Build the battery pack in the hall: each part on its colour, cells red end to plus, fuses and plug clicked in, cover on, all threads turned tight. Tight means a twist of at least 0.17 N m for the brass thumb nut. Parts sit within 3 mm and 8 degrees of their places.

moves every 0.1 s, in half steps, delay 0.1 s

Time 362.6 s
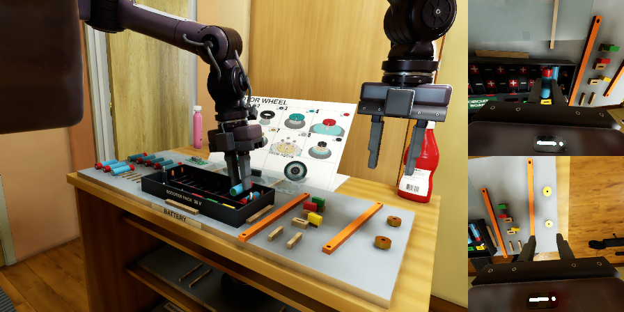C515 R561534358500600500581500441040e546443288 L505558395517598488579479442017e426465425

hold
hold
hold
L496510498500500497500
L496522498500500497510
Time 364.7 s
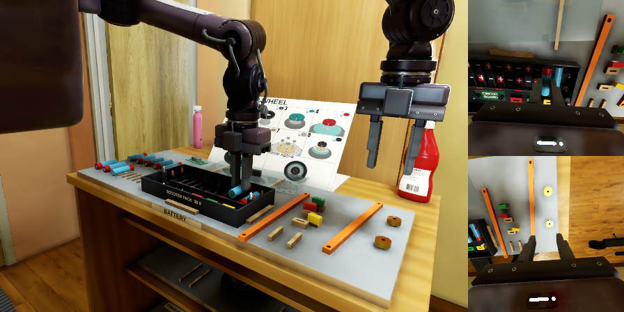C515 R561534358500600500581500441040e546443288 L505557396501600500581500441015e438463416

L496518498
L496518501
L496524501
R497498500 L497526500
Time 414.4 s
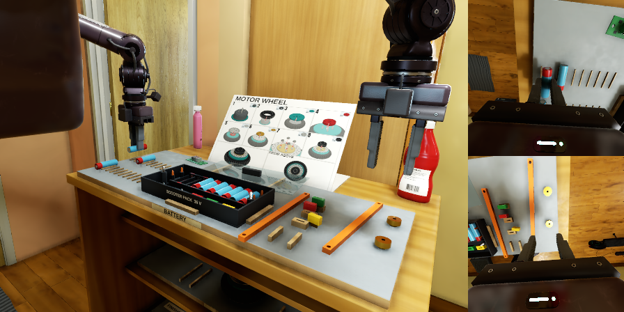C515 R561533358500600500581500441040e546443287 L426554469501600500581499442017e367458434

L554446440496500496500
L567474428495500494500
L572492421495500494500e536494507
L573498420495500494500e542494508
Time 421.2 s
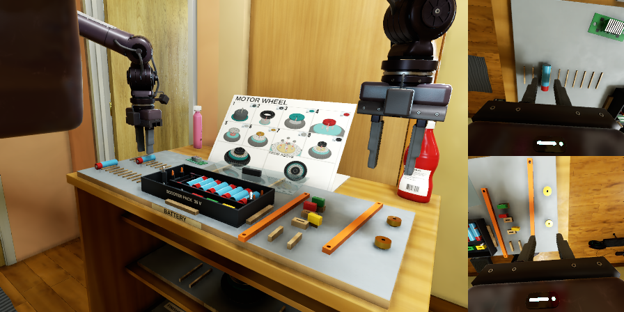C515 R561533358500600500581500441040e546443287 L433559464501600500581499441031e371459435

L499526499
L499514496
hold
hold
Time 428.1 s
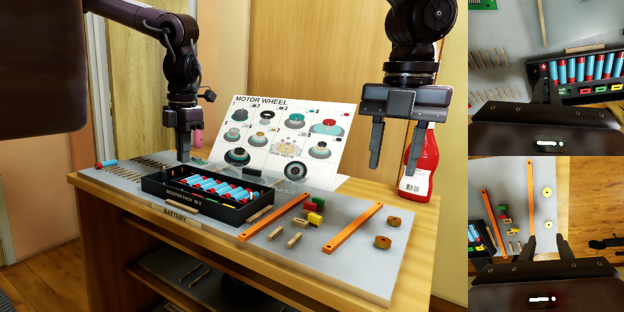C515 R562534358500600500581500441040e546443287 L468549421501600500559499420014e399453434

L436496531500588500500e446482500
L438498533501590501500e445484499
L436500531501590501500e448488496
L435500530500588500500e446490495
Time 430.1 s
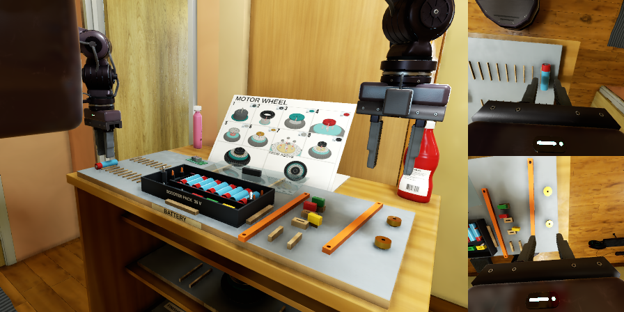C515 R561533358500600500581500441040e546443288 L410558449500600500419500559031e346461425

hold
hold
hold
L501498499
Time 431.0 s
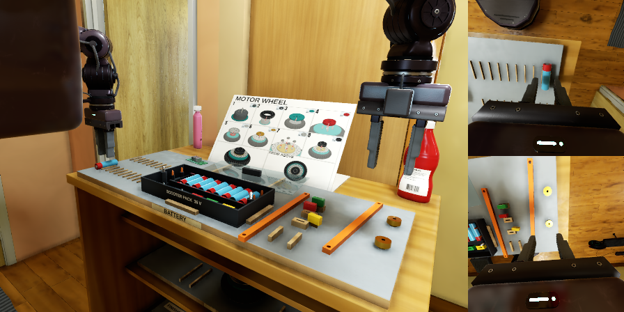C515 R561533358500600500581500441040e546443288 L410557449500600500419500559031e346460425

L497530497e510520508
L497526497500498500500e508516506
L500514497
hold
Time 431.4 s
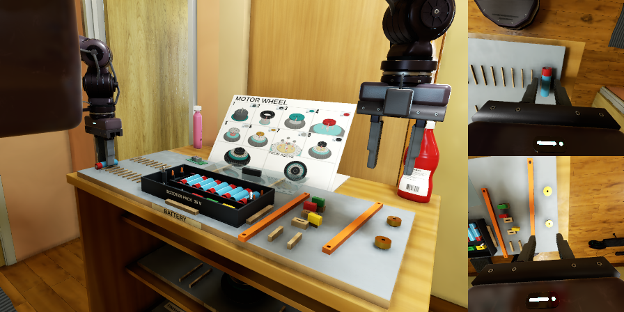C515 R561534358500600500581500441040e546443288 L410564449500600500419500559031e347464426

hold
L497498497500500500469
hold
hold
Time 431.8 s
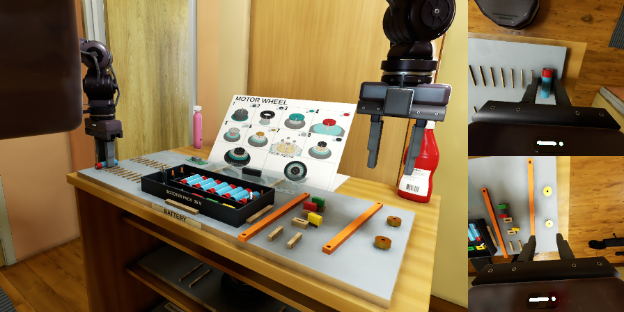C515 R561533358500600500581500441040e546443287 L410564449500600500419500558031e347464426

hold
hold
hold
hold
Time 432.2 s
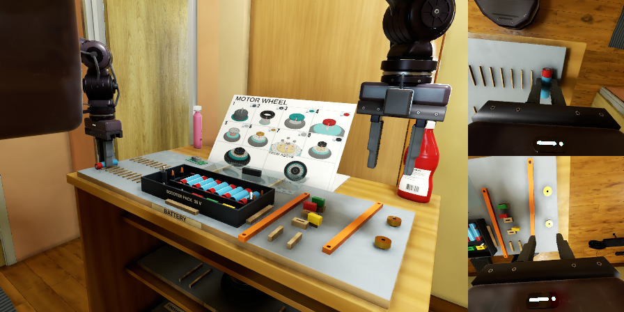C515 R561533358500600500581500441040e546443288 L410564449500600500419500558017e346464426

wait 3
L501464499
L504430496500494500500
L519416488500470500500
L535422482500446500500
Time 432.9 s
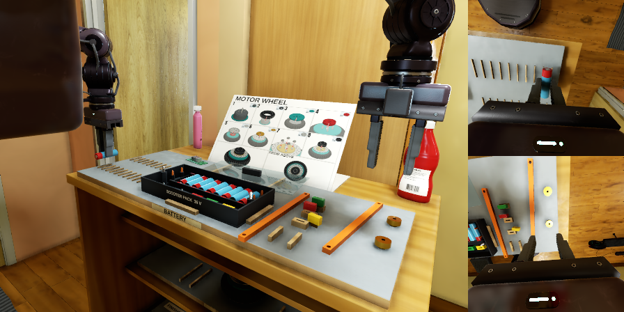C515 R561533358500600500581500441040e546443288 L411554448500600500416500554017e345463424

L548446478500430500500
L552474474499420501500e544470522
L554490473499416501500e553464522
L555494474500416500500e553480522
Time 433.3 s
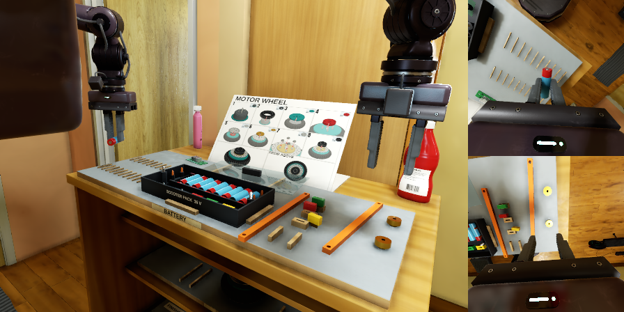C515 R561533358500600500581500441040e546443288 L421545443500600500400500502017e351458427

L552498471500416500500e551490521
L551500473500416500500e556480517
L552498474501416499500e559480514
L554498473501416499500e556492514
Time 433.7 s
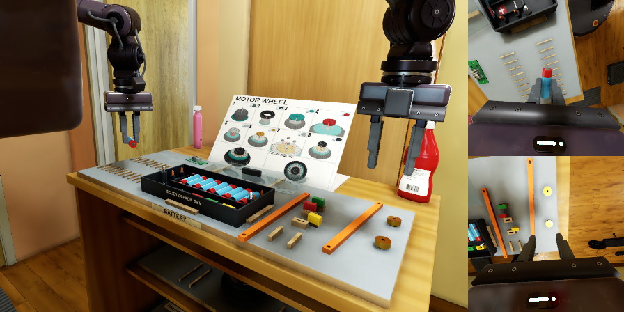C515 R561534358500600500581500441040e546443288 L434545438500600500418500442017e362454431

L554500473499418499500e557496513
L552498474499416499500e561484507
L552498474500416500500e562488506
L551498473500416500500e558504507
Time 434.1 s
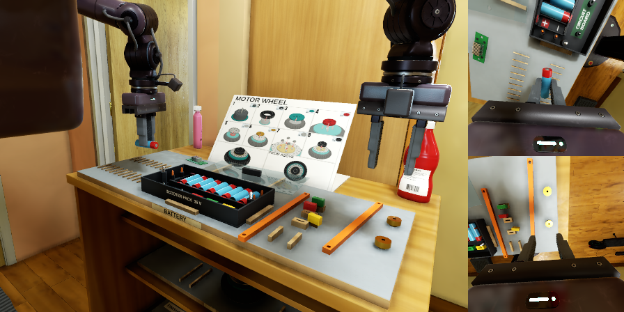C515 R561534358500600500581500441040e546443287 L446544432500600500469500405017e374451434

L551498473500416500500e559494503
L552498474500416500500e561488499
L554500476500416500500e557500500
L552504474499418499500e557516500
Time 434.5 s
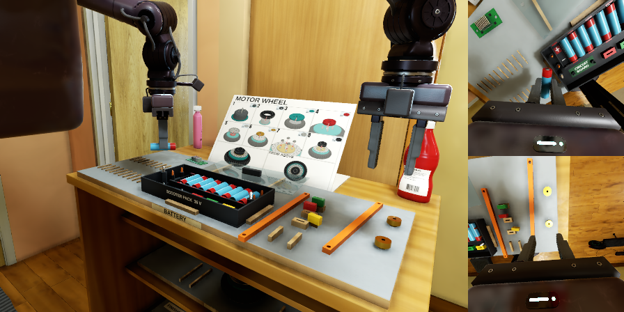C515 R561534358500600500581500441040e546443287 L458544426500600500531500405017e387449434

L549522474500420497500e557528500
L544544477501426499500e557538500
L528556486500450500500
L512556492499478499500
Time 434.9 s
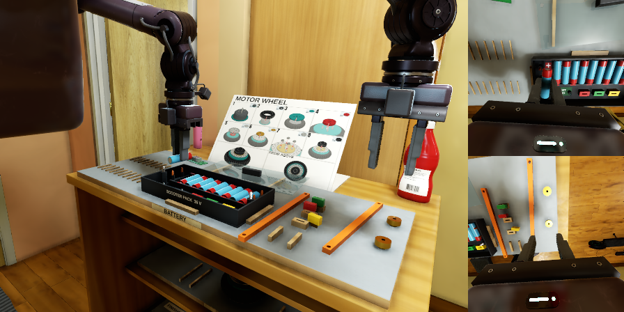C515 R561534358500600500581500441040e546443287 L469551421500600500577500437017e400455434

L500534497500492497500
L497510500501498499500
hold
L496498498
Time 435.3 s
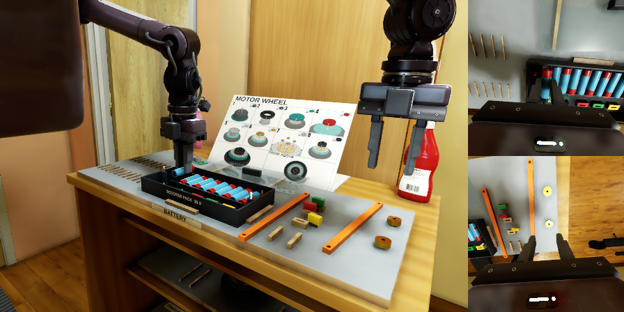C515 R561533358500600500581500441040e546443287 L470558421500600500581500442017e403460434

L497500500
L496508501
L494514503500500500510
L494510503500500500506
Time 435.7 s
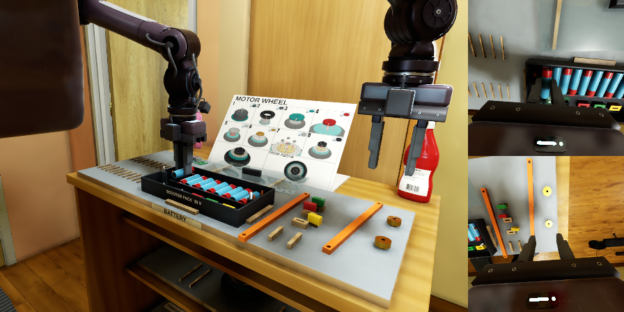C515 R561534358500600500581500441040e546443287 L470559421500600500581500441017e403460434

hold
hold
hold
hold
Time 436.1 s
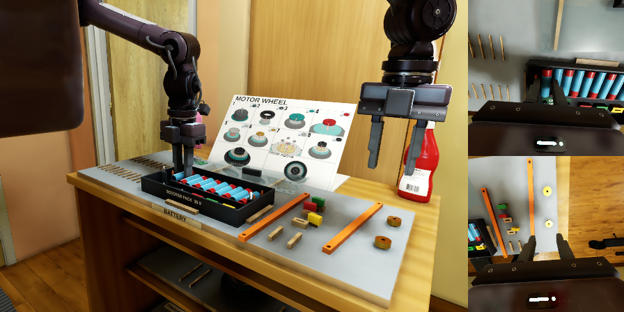C515 R561534358500600500581500441040e546443287 L470560421500600500581500441023e403461434

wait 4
L496500498
hold
hold
hold
L497488500
L496478498500500500487
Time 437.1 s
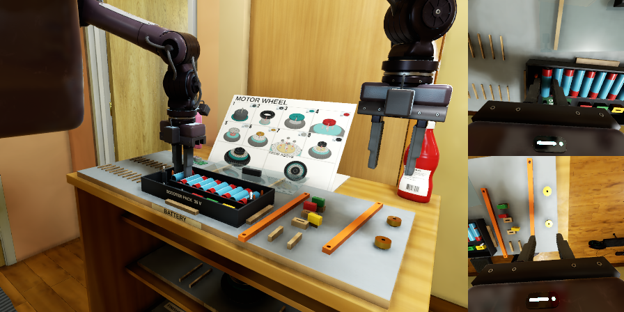C515 R561534358500600500581500441040e546443287 L469560421500600500581500441023e403461434

hold
L499494499
hold
L499500499
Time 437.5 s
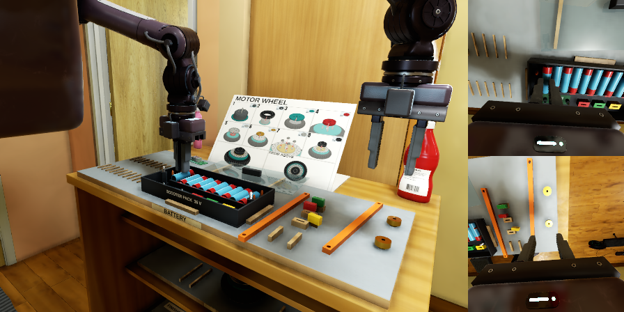C515 R561534358500600500581500441040e546443287 L469557421500600500581500441010e402460434

L497508500
L497516500
L497520500
L496522498
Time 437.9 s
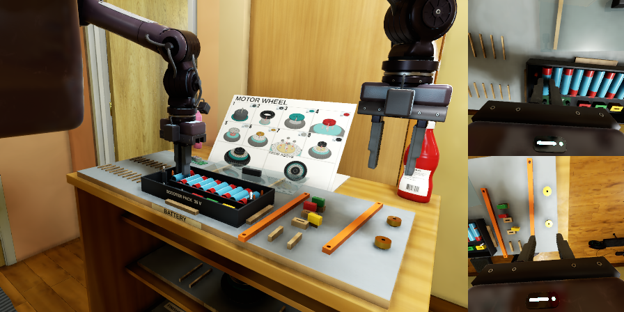C515 R561534358500600500581500441040e546443287 L469559421500600500581500441010e403461434

L496526498e511508498
L494526500
L494528500
hold
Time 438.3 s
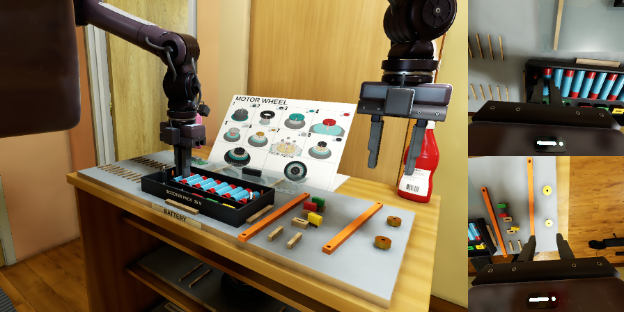C515 R561533357500600500581500441040e546443288 L470561421501600501581500441010e403461434

hold
hold
L496492504499504501500
L495456513499512501521
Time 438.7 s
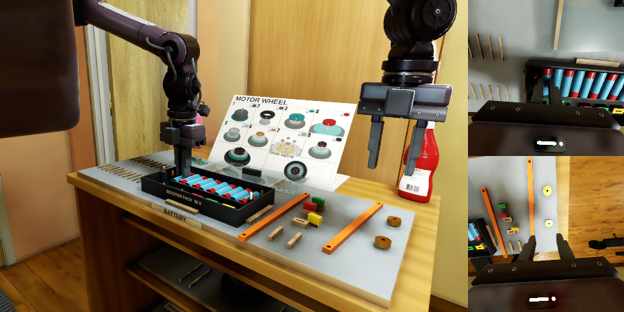C515 R561534357500600500581500441040e546443288 L469561421500600500581500441010e403461434

L498430537500538500500
L496428558501564499500
L498454572501578499500e500458492
L502480582500584500500e513470491
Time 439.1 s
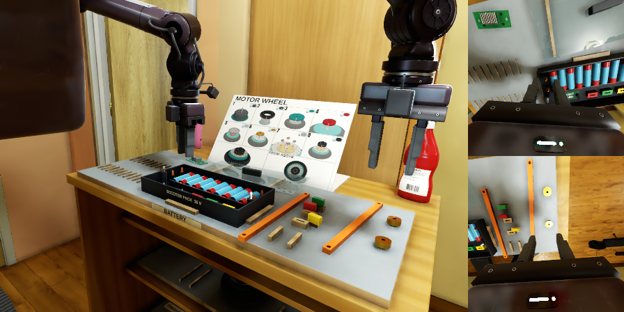C515 R561533358500600500581500441040e546443287 L470548431500600500556500417031e400454434

L503494589500588500500e522484491
L503500589500588500500e526488490
L502500585500588500500e530498491
L502498585501588499500e533512494
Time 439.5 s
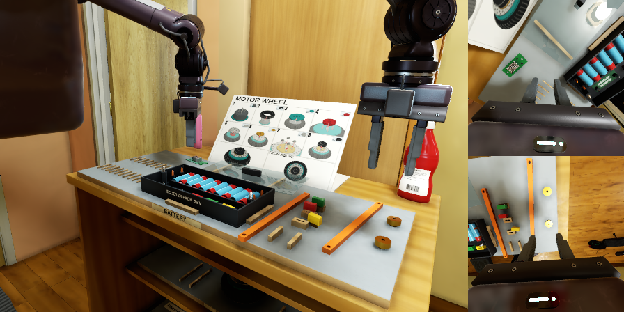C515 R561534358500600500581500441040e546443287 L471547451500600499493499400031e403449432

L500510584501588499500e537528496
L498524578501582499500e545542496
L499544552500558500500e538552498
L499556525500530500500e527554500
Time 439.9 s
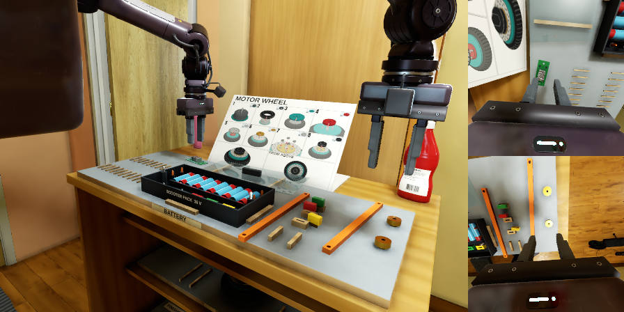C515 R561533358500600500581500441040e546443287 L472551468500600500436500423031e410453431

L497538508e514538501
L497512500
L496498498503500500500
L496498496
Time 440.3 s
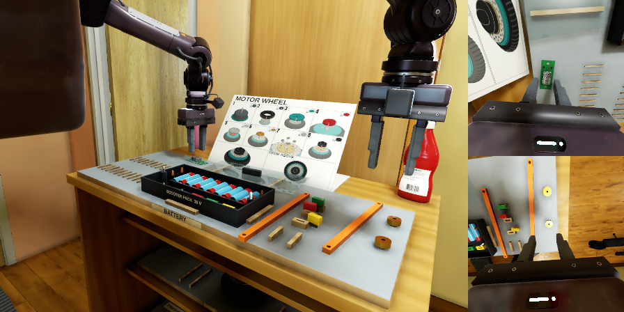C515 R561534358500600500581500441040e546443287 L472557471500600499430499428031e413461431

hold
L496504498
L497516497499500499500
L496528496
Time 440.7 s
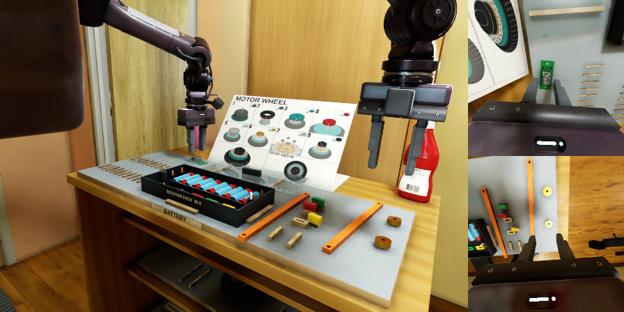C515 R561534358500600500581500441040e546443287 L472558470500600500430500428031e413461431

L496532496
L497528497
L496516498
hold
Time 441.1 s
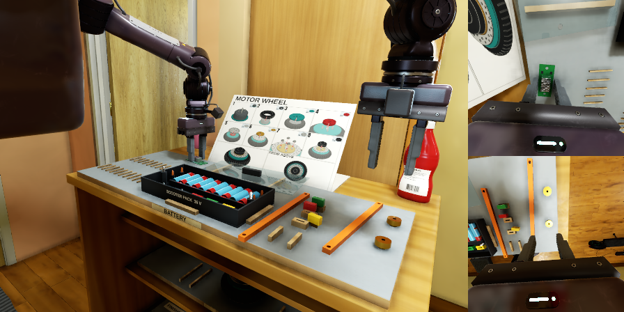C515 R561534358500600500581500441040e546443287 L472565470500600500430500428031e414465431

hold
L496498498500498500469
hold
hold
hold
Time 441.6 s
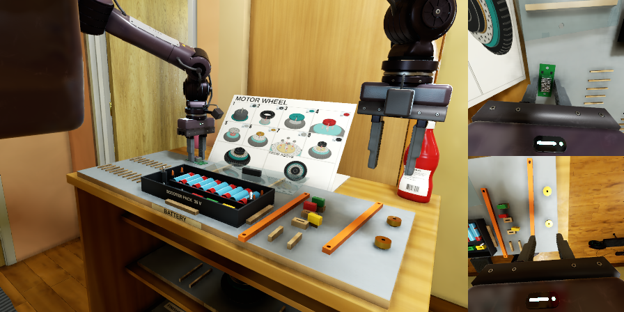C515 R561534358500600500581500441040e546443287 L472565470500600500431500428031e414465431

hold
hold
hold
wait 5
L496462496
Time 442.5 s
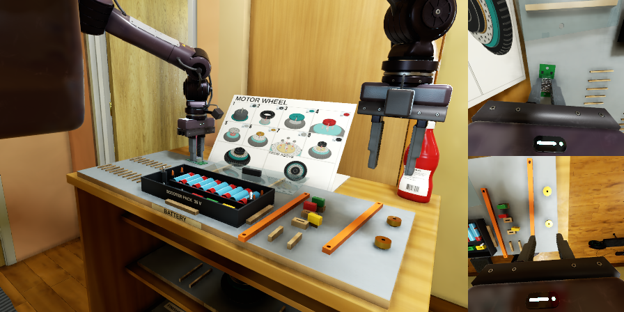C515 R561534358500600500581500441040e546443287 L472565470500600500431500428017e414465431

L495426488
L493410469
L491420443499498499500
L491446416500494500500
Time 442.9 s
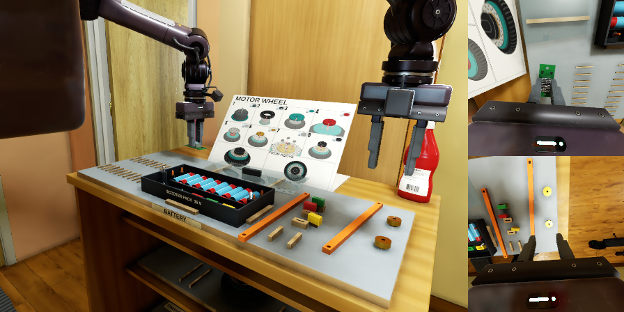C515 R561534358500600500581500441040e546443287 L471550465500600500431500428017e409457432

L489474399499492501500e469482504
L488492392499494501500e476490503
L491498389499494499500e483496502
L490500388499494499500e493500501
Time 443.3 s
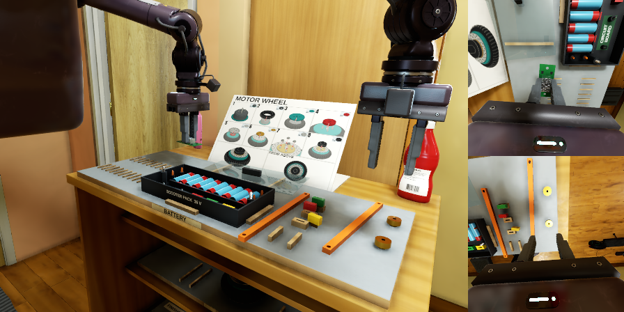C515 R561534358500600500581500441040e546443287 L469545443500600500435500424017e400452433

L489498391500494500500e503490497
L489498391499494501500e515480492
L489502391497492500500e519492494
L489520396499492501500e526512498
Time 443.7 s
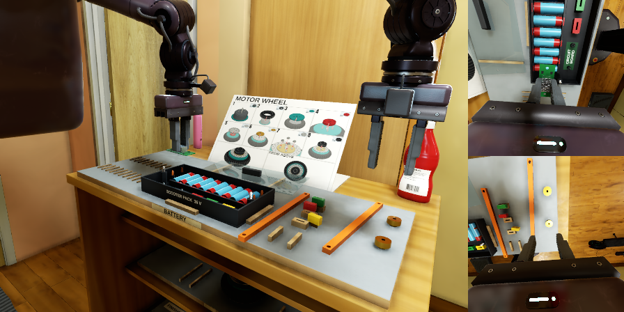C515 R561534358500600500581500441040e546443287 L468545419500600500439500421017e399449433

L491540410500494500500e538526498
L494556443e533532500
L496558474
L495538494
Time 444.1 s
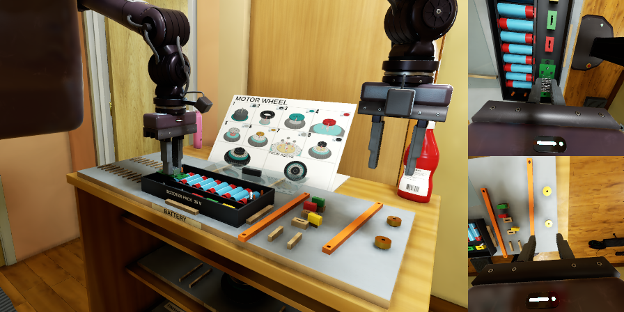C515 R561534357500600500581500441040e546443287 L467554403500600500441500419017e405453432

hold
hold
hold
hold
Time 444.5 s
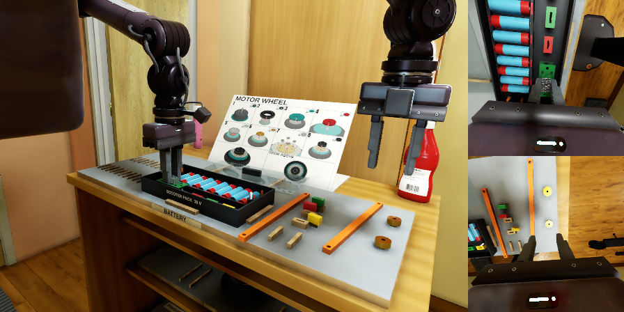C515 R561533358500600500581500441040e546443287 L466557403500600500441500419017e406456432

hold
L499500501
L499500501
hold
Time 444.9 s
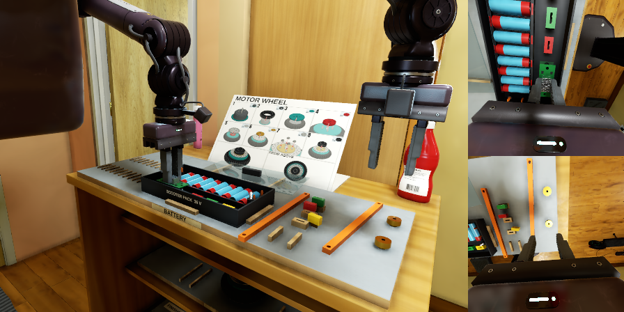C515 R561534358500600500581500441040e546443287 L467557403500600500441500419017e407456432

L499498499
hold
L497498500
L496502501
L496510501
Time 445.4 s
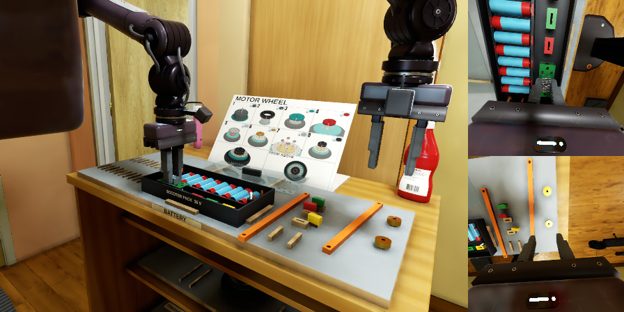C515 R561534358500600500581500441040e546443287 L467557403500600500441500419017e407456432

L496516501
L497518500
L497514500
hold
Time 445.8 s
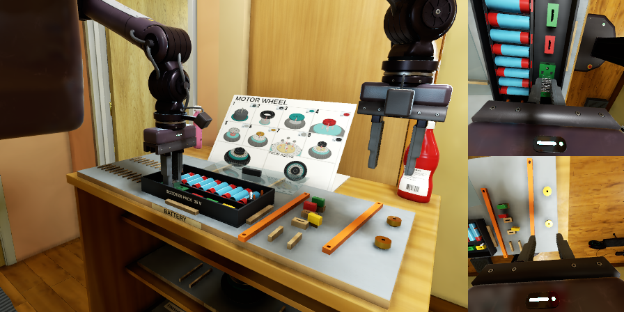C515 R561534358500600500581500441040e546443287 L467561403500600500441500419017e407458433

hold
L497502500500500500510
L497502500499500501507
hold
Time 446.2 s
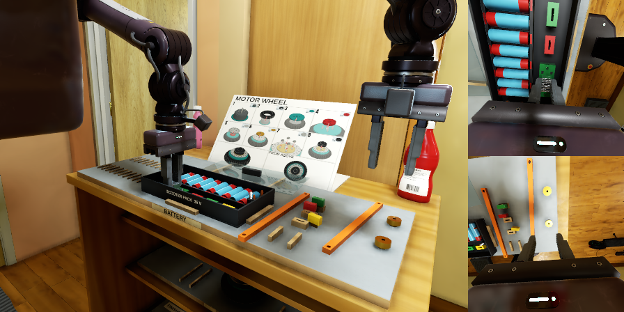C515 R561534358500600500581500441040e546443287 L467561403500600500441500419017e407458433

hold
R491500505500482500486 L499480499
R478504515500452500500 L497446497
R469508523500432500500e503502527 L497418500e482454498
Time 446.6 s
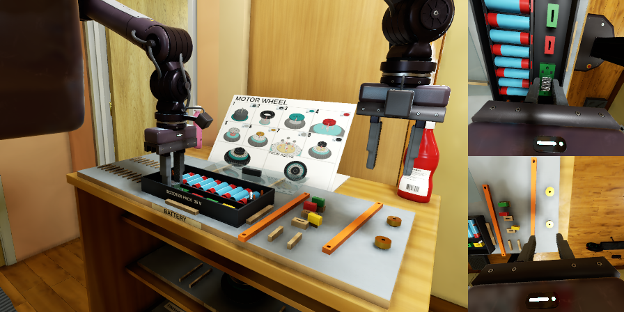C515 R560534359500600500586500450040e546443288 L467558403500600499441499419024e407458433

R466508525501422499500 L496402501e481430488
R468510524501420499500 L485404513e470424484
R468510524499420499500e503504533 L470418533e447444492
R466510525499420499500 L452444554e431472501
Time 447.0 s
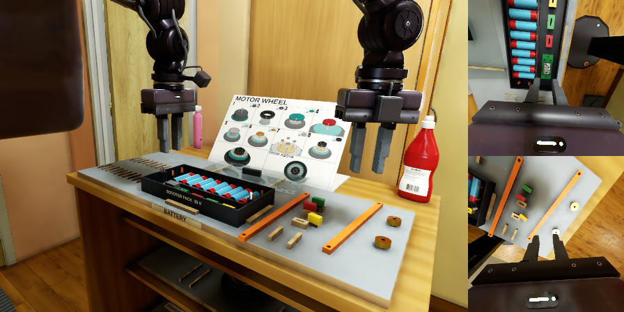C515 R554536364500600500600500507026e546443293 L465538405500600500441500419024e402444431

R466512528500420500500 L439476572e422494506
R469510528500418500500e501506534 L433494580e422506506
R468510527500418500500e503512533 L431500582e423510502
R468510524500420500500 L433500580e429512500
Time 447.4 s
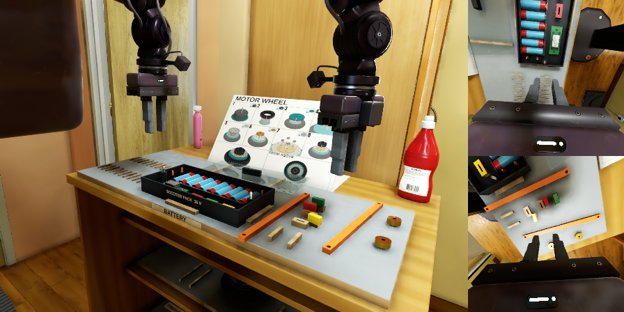C515 R547539370500600500577500564026e547443300 L452533421500600499441499419024e384441431

R468510524501420499500e497502535 L434500579e436512496
R471510524501420499500e498510534 L434500579e442512493
R471512524500420500500 L433500580e447514492
R469510525500418500500 L433498580e454512491
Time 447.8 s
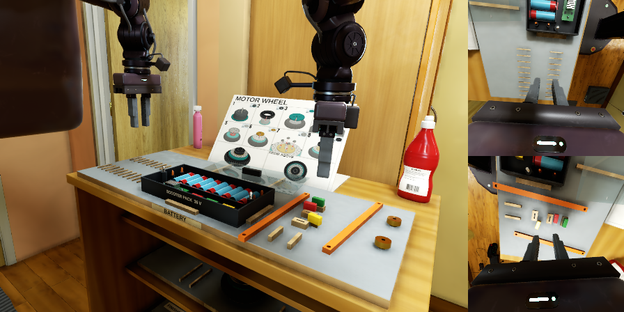C515 R541542376500600500526500597026e546445306 L437533439500600499441499419024e368444430

R468510524500418500500e495508537 L434498579e462512491
R469510525500420500500e497512535 L440498571e472510493
R471512524500420500500e490502539 L451500559e483506496
R472520523500420500500e491510541 L467500538
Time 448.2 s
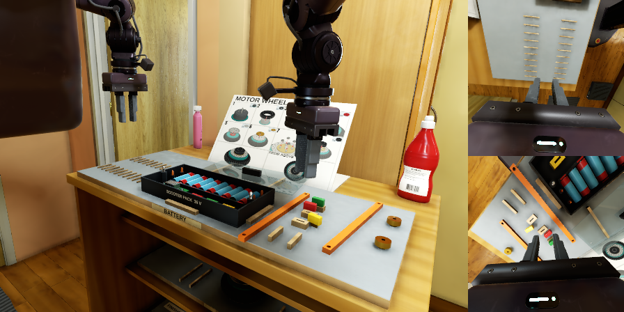C515 R534545382500600500465500594026e545445314 L424533456500600499441499419024e358447428

R472536523500422500500e494524541 L487498515
R478550517500438500500
R488558508501466501500
R497546500503486500500
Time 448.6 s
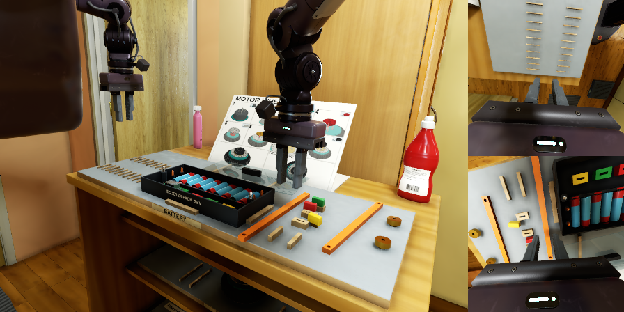C515 R528554388500600499423501564026e543448322 L421534460500600499441499419024e357447427

R499520496
hold
hold
hold
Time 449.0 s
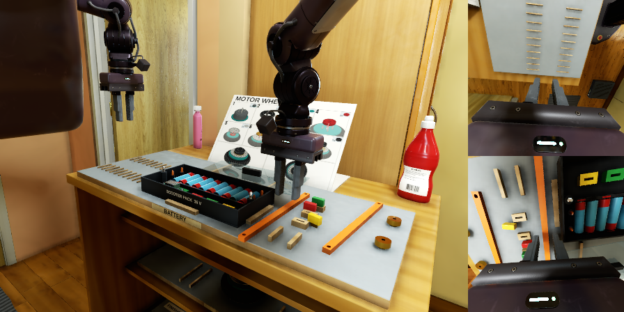C515 R528558387500600500421500562026e543451324 L421534460500600499441499419024e357447427

hold
hold
R503498497 L500498494
hold
hold
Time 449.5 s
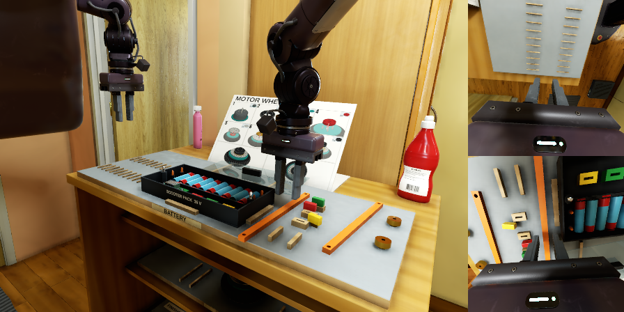C515 R529558388500600500421500562026e543451324 L421534460500600499441499419024e357447427

L500498497
hold
R500502497
R500516497
R500530497499502501500
